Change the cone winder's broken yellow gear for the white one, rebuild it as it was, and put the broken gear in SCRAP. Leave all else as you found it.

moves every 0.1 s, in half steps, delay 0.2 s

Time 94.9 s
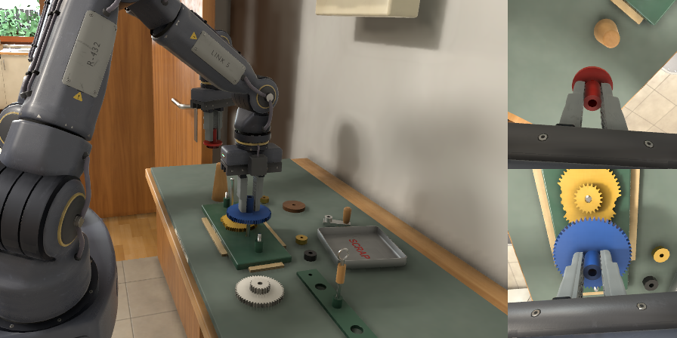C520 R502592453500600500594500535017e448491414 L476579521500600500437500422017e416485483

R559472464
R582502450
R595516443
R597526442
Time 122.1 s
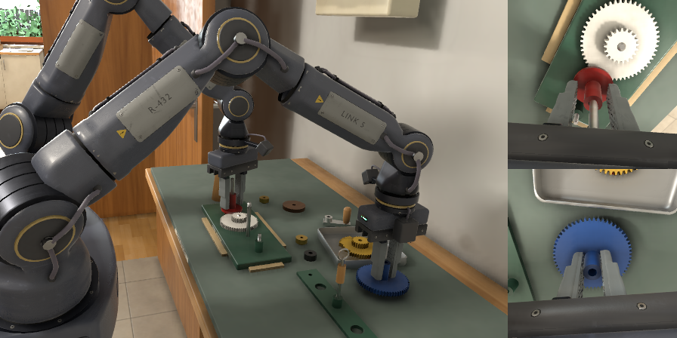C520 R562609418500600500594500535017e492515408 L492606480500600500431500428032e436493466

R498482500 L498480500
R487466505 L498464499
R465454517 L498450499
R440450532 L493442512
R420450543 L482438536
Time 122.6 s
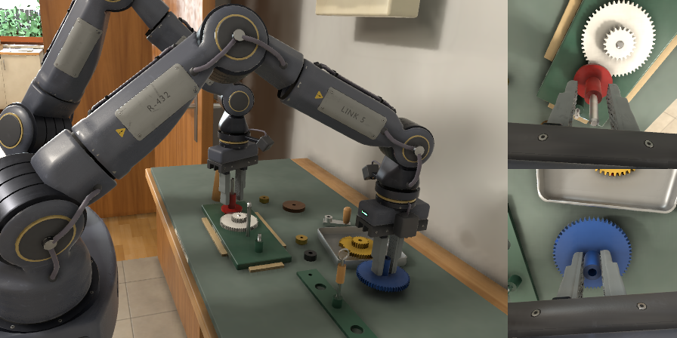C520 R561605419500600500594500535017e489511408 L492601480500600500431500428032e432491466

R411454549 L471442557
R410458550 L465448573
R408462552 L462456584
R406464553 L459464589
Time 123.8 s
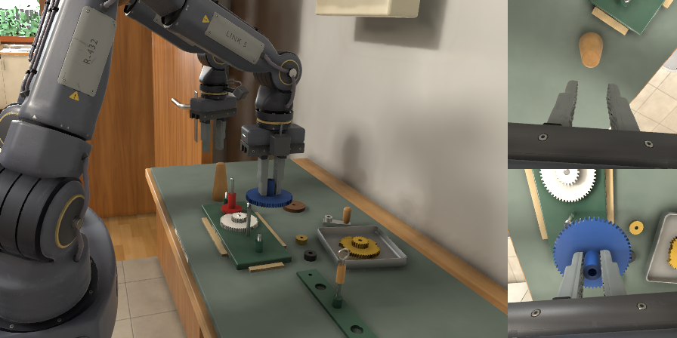C520 R508584449500600500594500535017e448489411 L477584513500600499431499428032e417486481

R482508509 L500500498
hold
R498500499500502500500
hold
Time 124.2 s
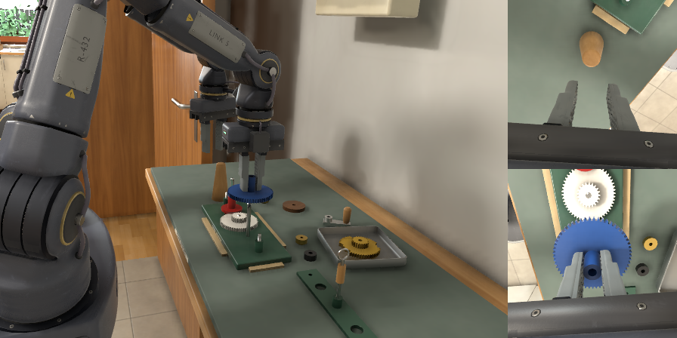C520 R502585453500600500594500535017e446489411 L477584513500600500431500428032e417486481

R500498498500500500500
hold
hold
L499498496
hold
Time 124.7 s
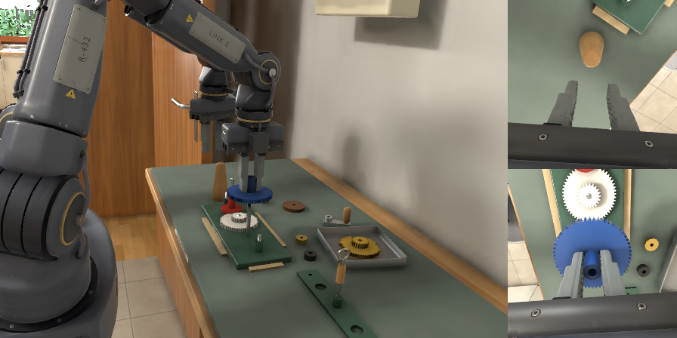C520 R502585453500600500594500535017e446490412 L477584513500600500431500428032e417486481

hold
hold
R500502498
R500506498499500502500
R500508498499500504500
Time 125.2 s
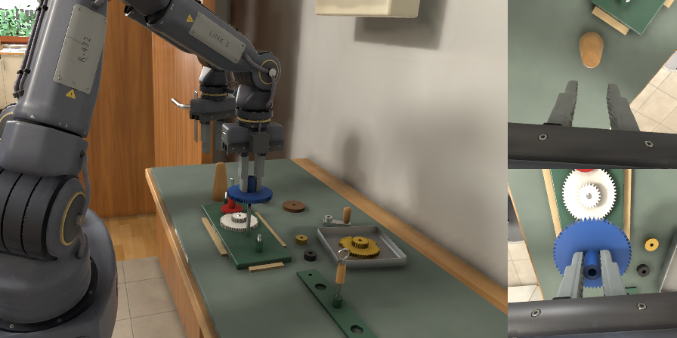C520 R502585453500600500594500535017e446490412 L477584513500600500431500428032e417486481

R500508500499500504500
R500508498
R500508498499500502500
R500506500
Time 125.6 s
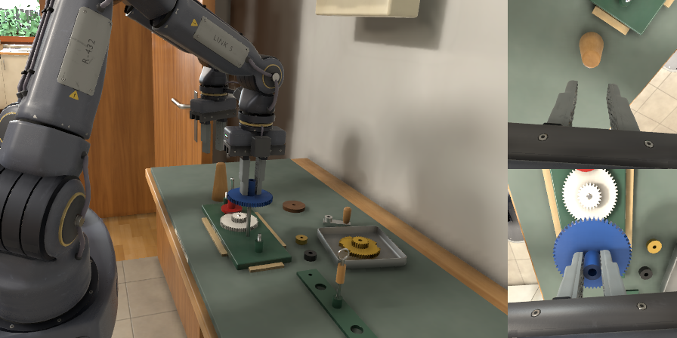C520 R502587453497600499594503535017e448491413 L477584513500600500431500428032e417486481

R500504500
R500506500
R500508500501500498500
R500506500503500495500
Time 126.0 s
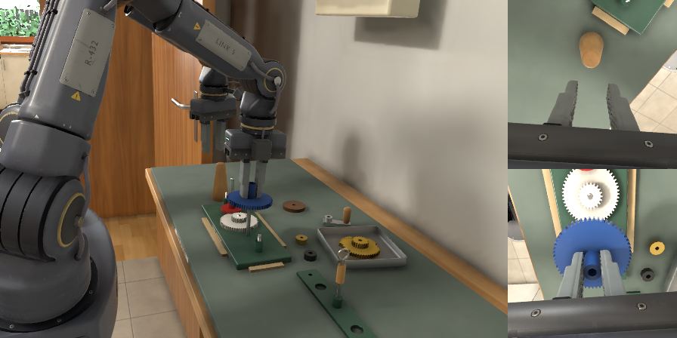C520 R502589453496600498594505535017e449492414 L477584513500600500431500428032e417486481

R498504499504500491500
hold
hold
hold
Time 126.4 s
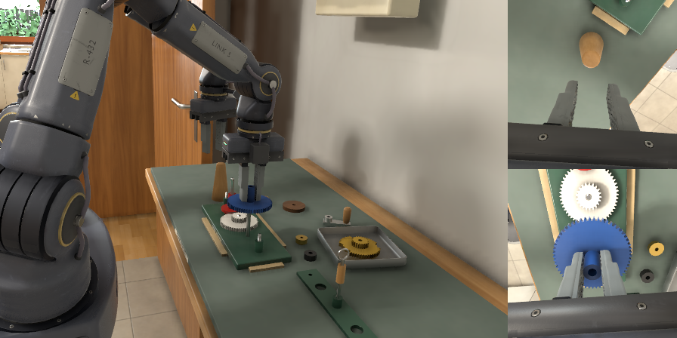C520 R502590453500600500594500535017e447491414 L477584513500600500431500428032e417486481

R498520499
R498542499e506514523
R498558499
R500562498
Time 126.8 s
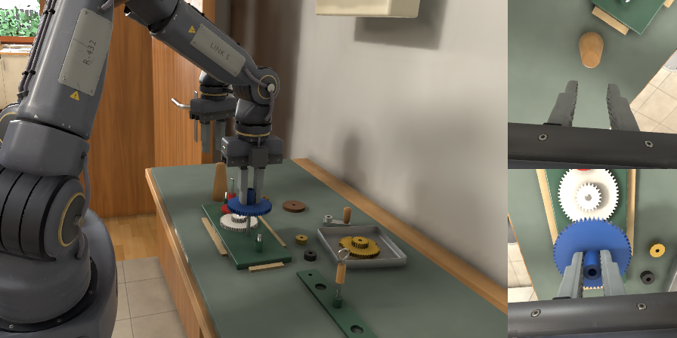C520 R502595453500600500594500535018e448492416 L477584513500600500431500428032e417485481

R500554498
R500536500
R500516500
hold
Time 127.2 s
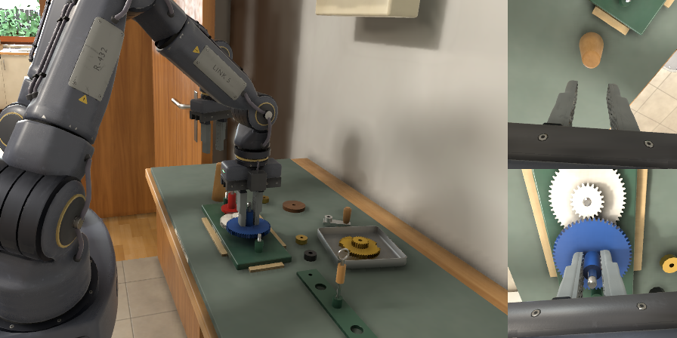C520 R502605453500600500594500535018e451496421 L477584513500600500431500428032e417486481

hold
R498500500500500500515
hold
hold
hold
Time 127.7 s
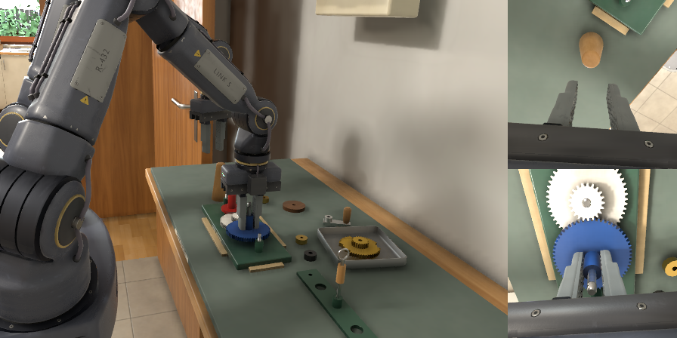C520 R502606453499600500594501535019e452496421 L477584513500600500431500428032e417486481

hold
R499498496
R499492496
R500480498
R500464498
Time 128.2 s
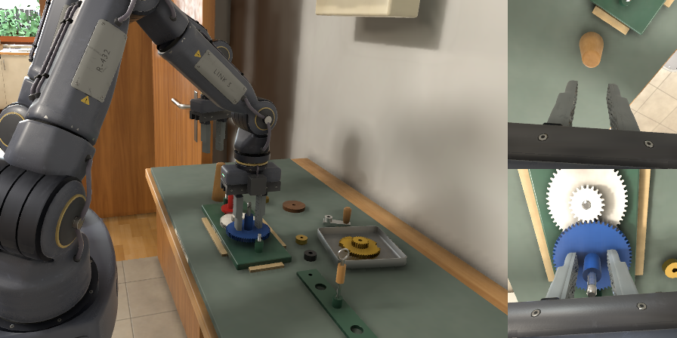C520 R502606453499600500594501535033e451496421 L477584513500600500431500428032e417485481

R500450498
R507444486500500500522
R525446461
R541456434
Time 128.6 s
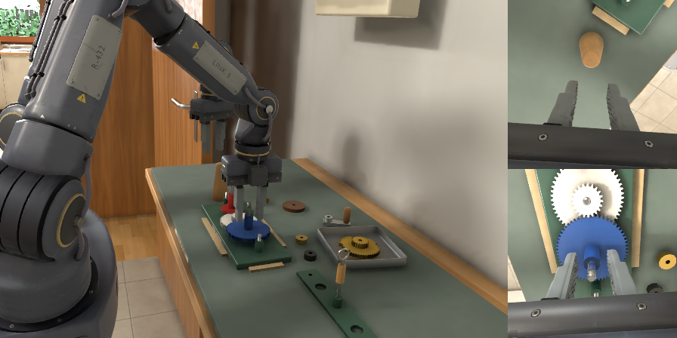C520 R502598453500600500594500535033e449493416 L477584513500600500431500428032e417485481

R553462416
R557470409
R559474407
R561476406
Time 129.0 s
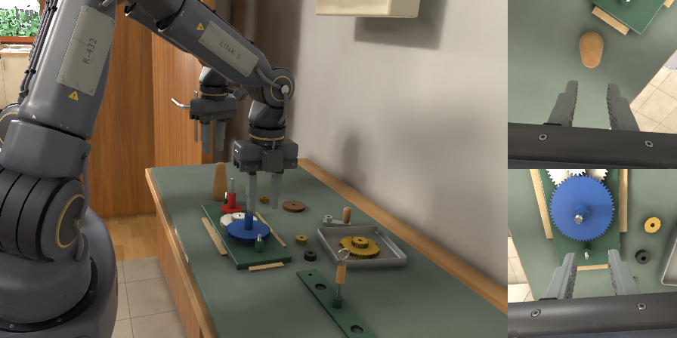C520 R511589439499600500594501535050e453489406 L477584513500600500431500428032e417485481

R559478407
R561482406500500498500
R559484407
R561486406
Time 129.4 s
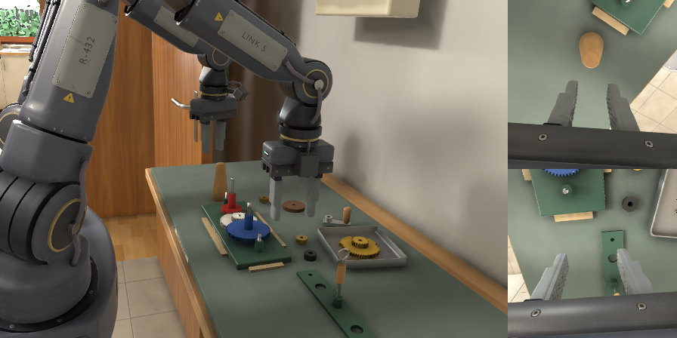C520 R524585419499600500594501535055e460487397 L477584513500600500431500428032e417485481

R560490404
R554500414
R550510421e543518491
R534534446
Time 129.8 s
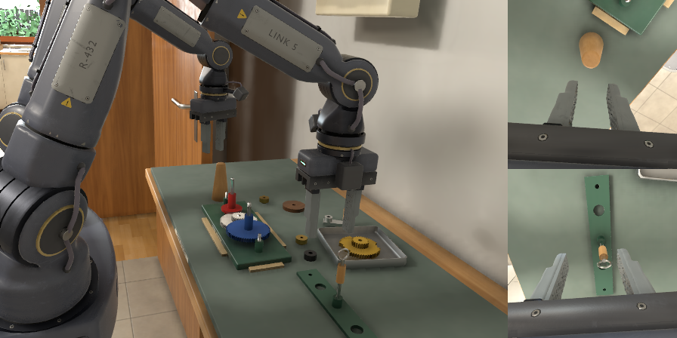C520 R537582399500600500594500535055e468489390 L477584513500600500431500428032e417485481

R514564476
R501580496
R498576500
R498558500
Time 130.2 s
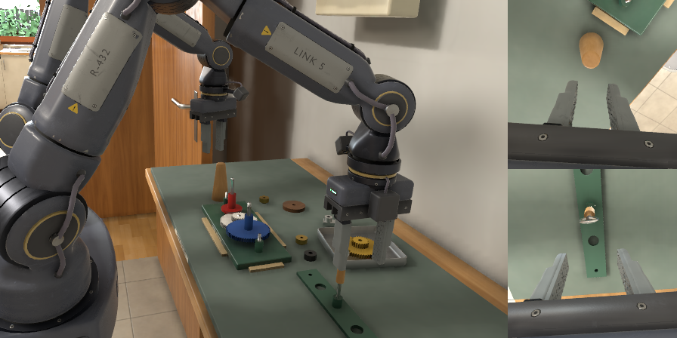C520 R543592390500600500594500535055e476494391 L477584513500600500431500428032e417485481

R498542499
R498526500
hold
hold
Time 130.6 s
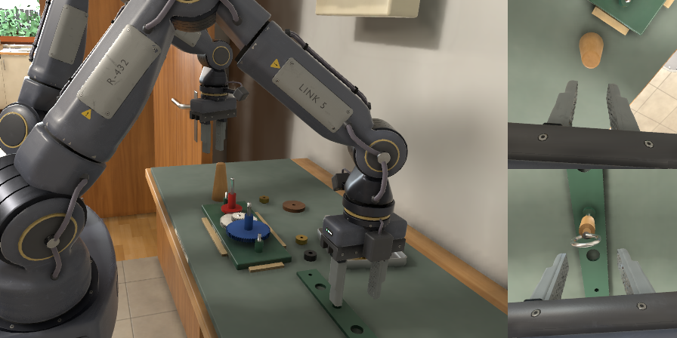C520 R543604390500600500594500535055e481497393 L477584513500600500431500428032e417485481

hold
hold
R498510500
R496524501
R496534499
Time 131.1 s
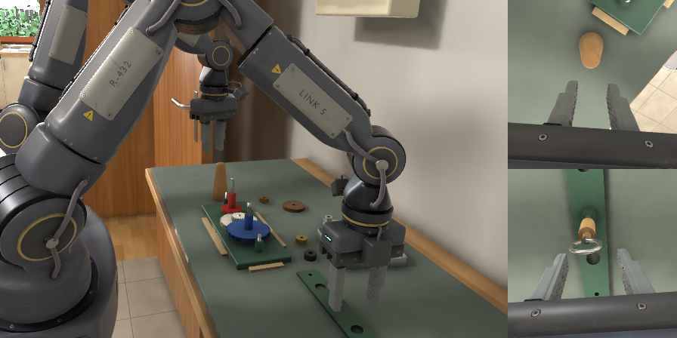C520 R543605390500600500594500535055e481498393 L477584513500600500431500428032e417485481

R498536499
R498530499
R498520500
R498510500
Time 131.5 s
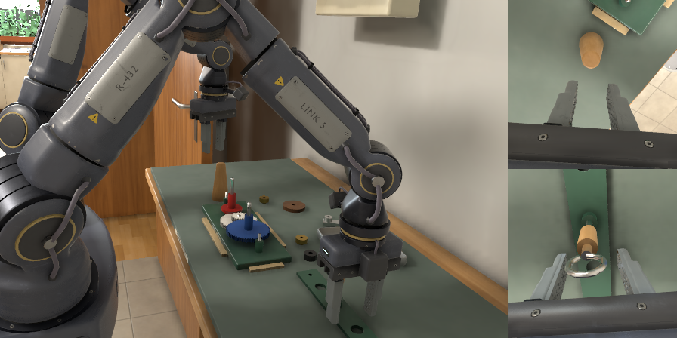C520 R543612390500600500594500535055e485501395 L477584513500600500431500428032e417485481

hold
hold
R498498499500498500494
hold
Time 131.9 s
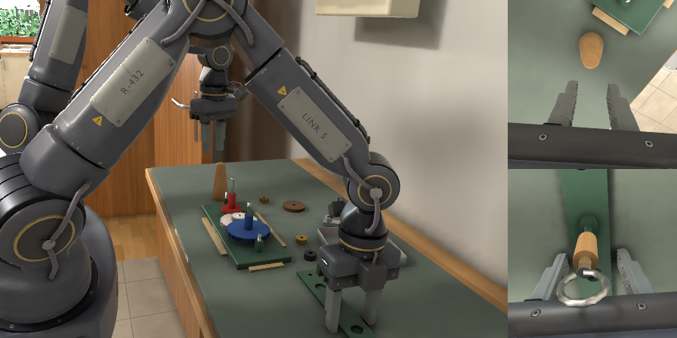C520 R543614390500600500594500535055e485501395 L477584513500600500431500428032e417485481

hold
hold
hold
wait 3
R498498500500500500494
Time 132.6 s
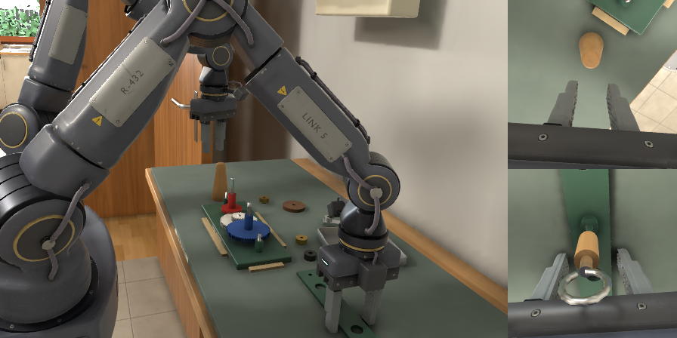C520 R543614390500600500594500535053e485501395 L477584513500600500431500428032e417485481

hold
R498498500500500500494
hold
R498500499500500500494
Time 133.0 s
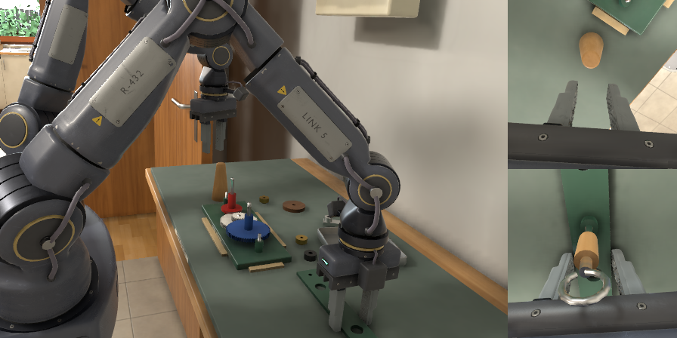C520 R543614390500600500594500535040e485501395 L477584513500600500431500428032e417485481

hold
R500498498
R498488499
R496474501
R486454518502500500500
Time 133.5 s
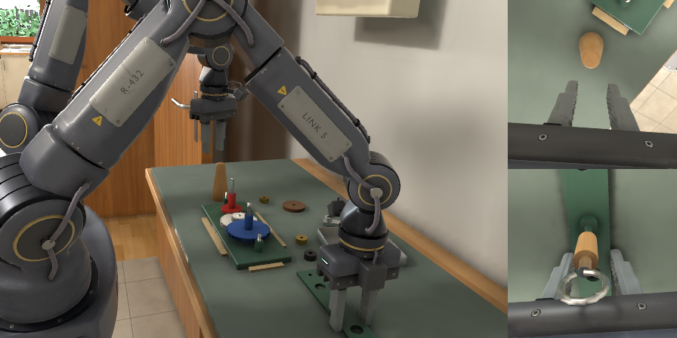C520 R543613390500600500594501535040e485501395 L477584513500600500431500428032e417485481

R474440537
R462440559
R451446574
R445454582 L498498500
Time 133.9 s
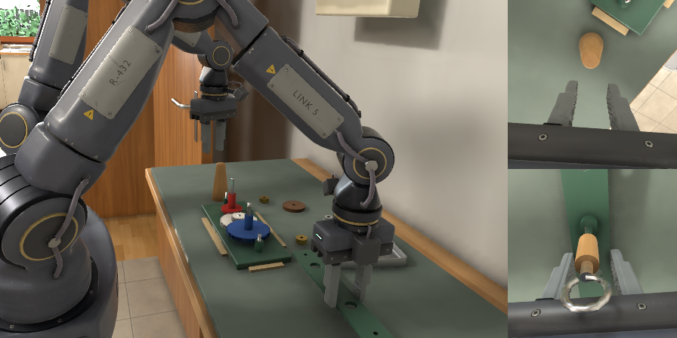C520 R538603397500600500594500535040e477495395 L477584513500600500431500428032e417485481

R442458587
R442462587
R442466587
R440468588e448492532
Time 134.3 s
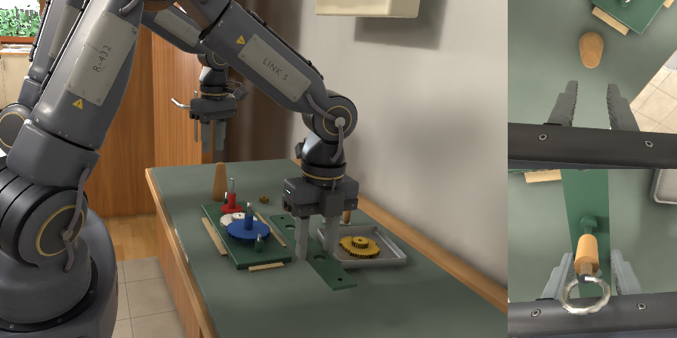C520 R527594415500600500594500535040e464490400 L477584513500600500431500428032e417485481

R440472588e451496533
R440474590
R442478587
R445480582
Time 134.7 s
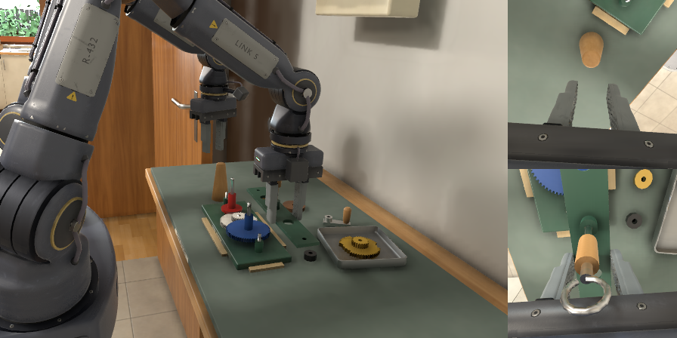C520 R515588434500600500594500535040e454489406 L477584513500600500431500428032e417485481

R444484580
R452490570
R462498555
R473504540
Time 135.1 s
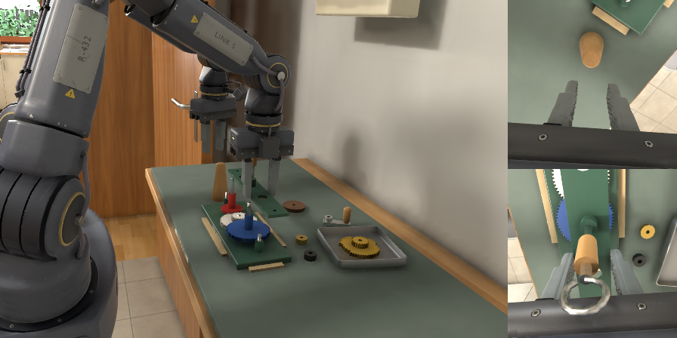C520 R504586451500600500594500535040e446490412 L477584513500600500431500428032e417485481

R483510523
R492506510
R497502503
hold
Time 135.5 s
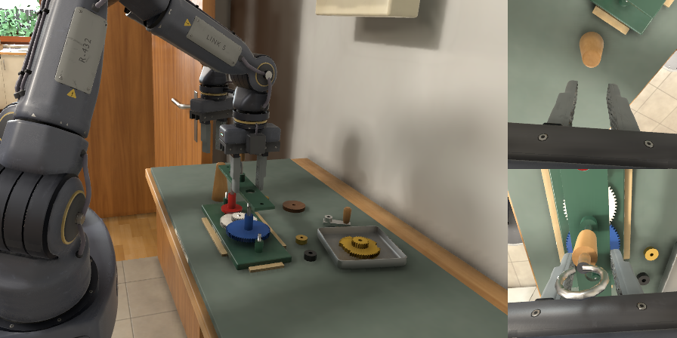C520 R500587457500600500594500535040e445491416 L477584513500600500431500428032e417485481

hold
hold
hold
hold
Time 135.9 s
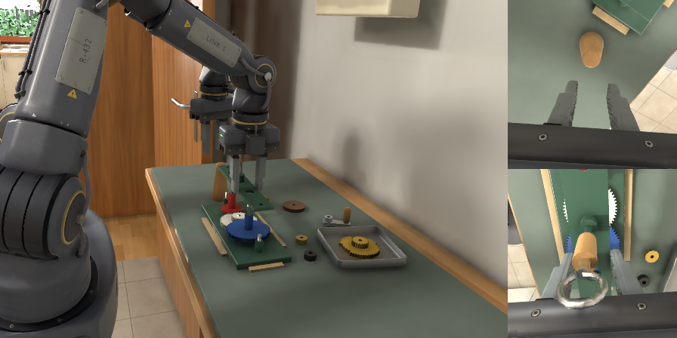C520 R500587457500600500594500535040e445491416 L477584513500600500431500428032e417485481

R499496496
hold
hold
hold
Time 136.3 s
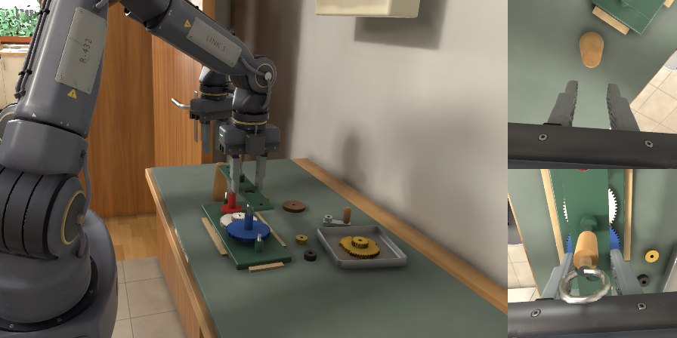C520 R500587457500600500594500535040e445491415 L477584513500600500431500428032e417485481

R497514497503500495500
R495530497505500488500
R495538497505500486500
R495538497505500486500
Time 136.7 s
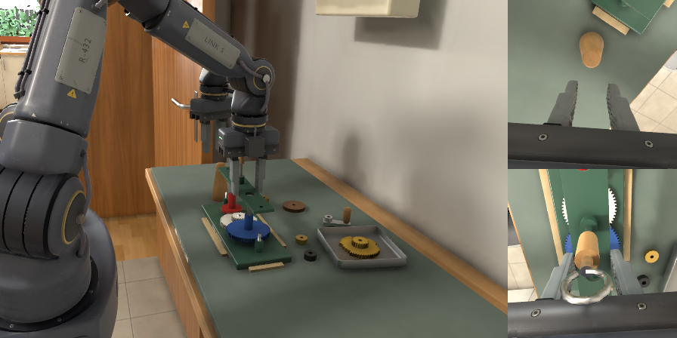C520 R500591457504600502593496535040e444491416 L477584513500600500431500428032e417485481

R497530497
R497520497
R500512498
R500508498
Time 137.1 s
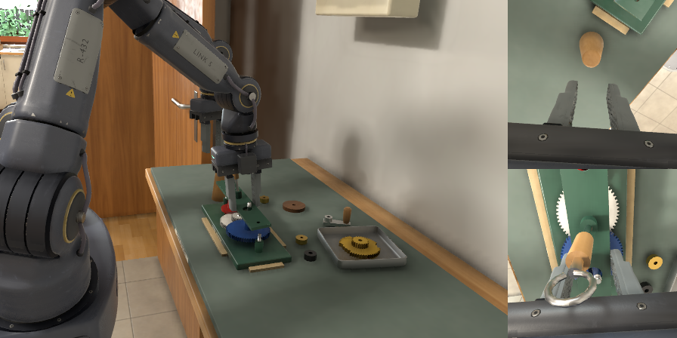C520 R499597457510599504593490535040e442492418 L477584513500600500431500428032e417485481

R502502500
R502500500
R504502499
R504502499
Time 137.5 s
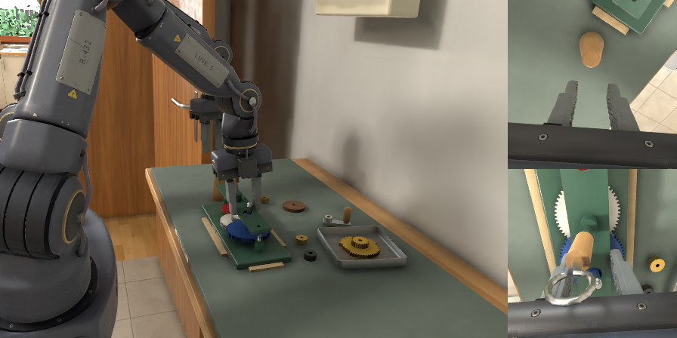C520 R500598457510599504593490535040e443493419 L477584513500600500431500428032e417485481

R502504500499500504500
R500500500499500511500
R498500499497500513500
R497502497497500511500
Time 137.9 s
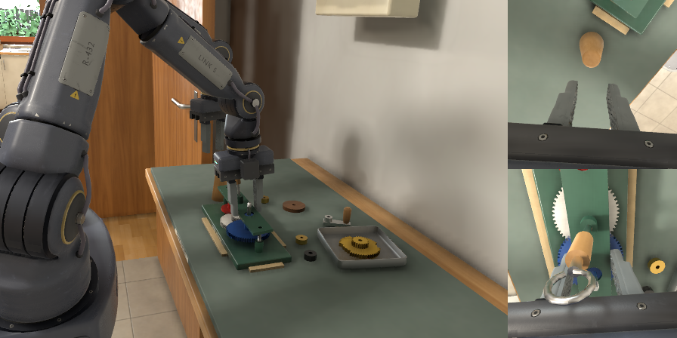C520 R500599457506600502593494536040e445494420 L477584513500600500431500428032e417485481

R497502497498500507500
hold
R498498499
hold
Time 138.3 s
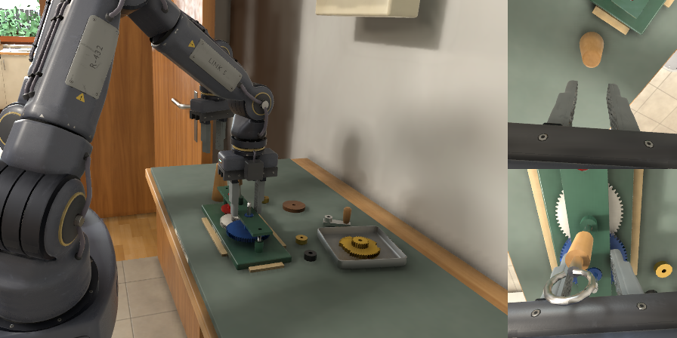C520 R500600457500600501593500536040e448495420 L477584513500600500431500428032e417485481

hold
R500502498
R499506496
R497508497
R498508499
R498510499
